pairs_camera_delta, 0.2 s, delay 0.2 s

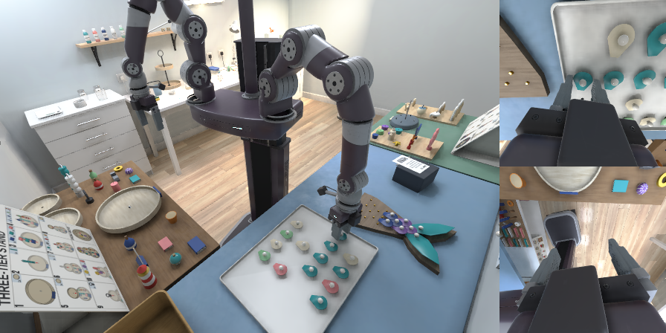R -402 -172 964, 8 81 58, -83 -27 49, 94. L 306 220 788, 8 81 58, -85 35 -38, 38. Base. Camera 1489, -8 -81 -58

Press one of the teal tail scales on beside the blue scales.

R: position x=+0 y=+0 z=+0 rotation rx=+0.0 ry=+0.0 rz=+0.0 | L: position x=-1 y=-1 z=-1 rotation rx=-0.1 ry=+0.0 rz=+0.0 grip=-38 | base forward=+0 left=+0 turn_left=+0.0
